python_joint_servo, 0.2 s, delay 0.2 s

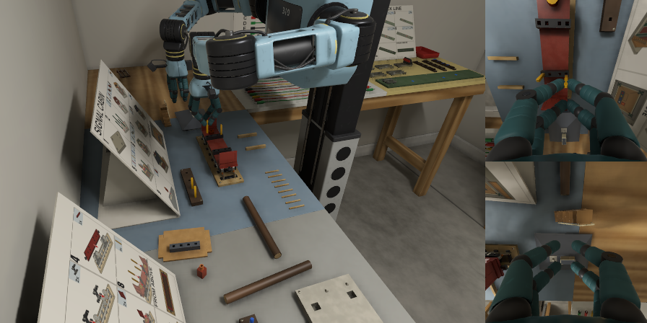R joints 72 68 -87 127 -104 83 -33, 371 -238 100, -1 0 -100, 3 -100 0, 15, tips 19 -16 131, 19 16 131, -19 15 131, -19 -16 131. L joints 87 12 -100 110 -96 82 99, 327 -33 111, 0 2 -100, 100 0 0, 0, tips 19 8 131, 19 -9 131, -19 -4 131, -19 8 130. Torso joints 766. Base. Camera 545 839 588, -30 -76 -58, -94 34 4
right.servo_j([1.255, 1.195, -1.520, 2.214, -1.809, 1.450, -0.572])
right.gripper.move(0.015)
right.move_thumb(0.019, -0.016, 0.131)
right.move_index(0.019, 0.016, 0.131)
right.move_middle(-0.019, 0.015, 0.131)
right.move_ring(-0.019, -0.016, 0.131)
left.servo_j([1.519, 0.204, -1.754, 1.913, -1.679, 1.425, 1.722])
left.gripper.move(0.000)
left.move_thumb(0.019, 0.008, 0.131)
left.move_index(0.019, -0.009, 0.131)
left.move_middle(-0.019, -0.004, 0.131)
left.move_ring(-0.019, 0.008, 0.130)
torso.move(0.766)
base.move(0.000, 0.000, 0.000)

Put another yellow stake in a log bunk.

right.gripper.move(0.016)
left.servo_j([1.500, 0.179, -1.772, 1.869, -1.678, 1.428, 1.717])
left.move_thumb(0.019, 0.003, 0.129)
left.move_index(0.019, 0.000, 0.127)
left.move_middle(-0.019, 0.003, 0.128)
left.move_ring(-0.019, 0.001, 0.127)
